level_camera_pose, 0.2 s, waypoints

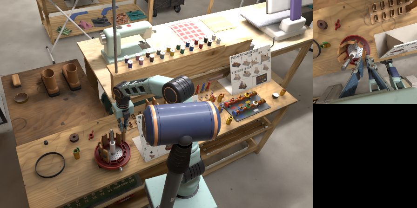R -86 1132 887, 0 100 0, 88 0 48, 11. Base. Camera 1378, 6 72 69, 100 -8 0
R478783472500600500588500548011 B500500500

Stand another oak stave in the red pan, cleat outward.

R478793472500600500588500548000
